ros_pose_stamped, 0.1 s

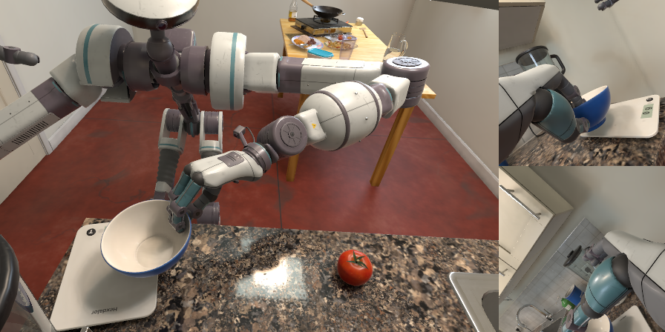R 607 -133 1268, 28 96 -8, 95 -27 11, 119, tips 21 -14 152, 30 130 154, 6 130 155. L 655 144 1016, 42 -49 -77, -57 51 -64, 0, tips 22 -47 151, 32 -66 153, 6 -69 154. Camera 1022 256 1453, -77 1 -63, -3 100 5
right_pose: {position: {x: 0.6074, y: -0.1330, z: 1.2675}, orientation: {x: -0.564, y: -0.472, z: -0.565, w: 0.373}}
right_gripper: {position: 0.1190}
right_thumb: {thumb_x: 0.0213, thumb_y: -0.0135, thumb_z: 0.1519}
right_index: {index_x: 0.0300, index_y: 0.1295, index_z: 0.1536}
right_middle: {middle_x: 0.0057, middle_y: 0.1302, middle_z: 0.1545}
left_pose: {position: {x: 0.6550, y: 0.1438, z: 1.0163}, orientation: {x: -0.370, y: 0.864, z: -0.327, w: 0.103}}
left_gripper: {position: 0.0000}
left_thumb: {thumb_x: 0.0221, thumb_y: -0.0473, thumb_z: 0.1513}
left_index: {index_x: 0.0319, index_y: -0.0662, index_z: 0.1533}
left_middle: {middle_x: 0.0065, middle_y: -0.0686, middle_z: 0.1539}

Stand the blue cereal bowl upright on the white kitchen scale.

right_pose: {position: {x: 0.6071, y: -0.1332, z: 1.2678}, orientation: {x: -0.563, y: -0.473, z: -0.565, w: 0.374}}
left_pose: {position: {x: 0.6711, y: 0.0988, z: 1.0144}, orientation: {x: -0.345, y: 0.871, z: -0.337, w: 0.096}}
left_thumb: {thumb_x: 0.0254, thumb_y: -0.0739, thumb_z: 0.1399}
left_index: {index_x: 0.0289, index_y: -0.0481, index_z: 0.1450}
left_middle: {middle_x: 0.0067, middle_y: -0.0578, middle_z: 0.1481}
